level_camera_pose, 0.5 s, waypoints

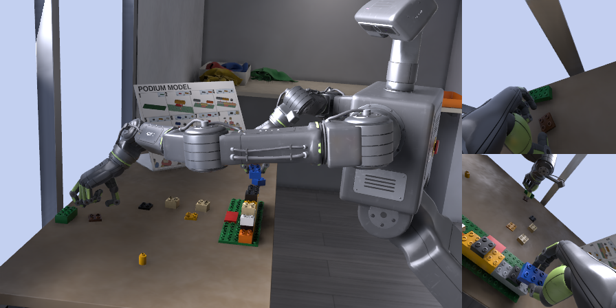R 94 439 1428, 0 100 0, -100 0 4, 26, tips 15 25 124, 24 66 126, 7 66 125, -10 42 56, -22 42 51. L -309 523 1269, 0 100 1, 96 0 29, 28, tips 16 -17 107, 16 -77 107, 6 -44 74, -10 -40 66, -22 -39 60. Base. Camera 1293, 2 27 96, 100 -6 0
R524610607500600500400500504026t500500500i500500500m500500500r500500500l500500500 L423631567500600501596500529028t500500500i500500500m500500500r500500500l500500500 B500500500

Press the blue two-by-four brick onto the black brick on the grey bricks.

R523614600500600500400500509011t502520494i498489497m499491497r500502499l501499500
